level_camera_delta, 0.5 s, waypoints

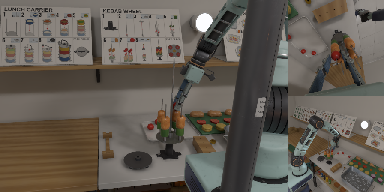R 152 366 970, -37 93 0, 1 0 -100, 42. Base. Camera 603, 0 32 95, 100 -1 0

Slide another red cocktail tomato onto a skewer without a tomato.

R543483526500507509500 B500500500
